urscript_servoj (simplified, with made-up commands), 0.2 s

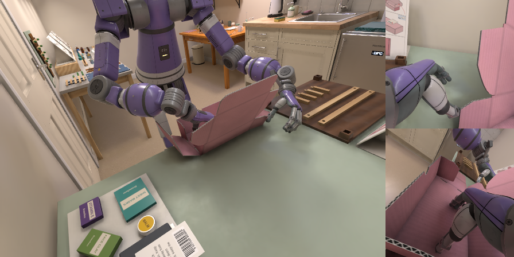R joints 58 27 -56 86 73 -62 -51, 445 -16 796, 1 2 -100, 3 100 2, 94, tips 15 -8 124, 21 101 126, 4 102 125, -13 102 122. L joints 41 23 1 64 79 -55 -15, 573 223 822, 7 -76 -65, -100 -3 -7, 67, tips 15 -6 125, 21 -88 126, 4 -88 125, -13 -89 122. Torso joints 469. Base. Camera 1016 -284 1261, -78 29 -56, 43 89 -14
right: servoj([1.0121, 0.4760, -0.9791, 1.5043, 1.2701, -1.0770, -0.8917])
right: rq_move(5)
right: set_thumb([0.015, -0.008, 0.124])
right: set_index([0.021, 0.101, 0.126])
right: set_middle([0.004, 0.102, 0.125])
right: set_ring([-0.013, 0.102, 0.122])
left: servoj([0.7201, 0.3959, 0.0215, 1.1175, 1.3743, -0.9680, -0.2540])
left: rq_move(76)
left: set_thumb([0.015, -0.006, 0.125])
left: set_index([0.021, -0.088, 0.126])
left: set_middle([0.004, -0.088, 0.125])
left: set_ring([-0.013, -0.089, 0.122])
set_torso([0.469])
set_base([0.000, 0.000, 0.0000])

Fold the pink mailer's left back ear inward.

right: servoj([1.0131, 0.4675, -0.9933, 1.4836, 1.2616, -1.0882, -0.8965])
right: rq_move(44)
right: set_thumb([0.014, -0.004, 0.125])
right: set_middle([0.006, 0.097, 0.127])
right: set_ring([-0.013, 0.101, 0.121])
left: servoj([0.6787, 0.3827, -0.0024, 1.2082, 1.3139, -0.9501, -0.1240])
left: rq_move(75)
left: set_thumb([0.015, -0.005, 0.125])
left: set_middle([0.004, -0.088, 0.126])
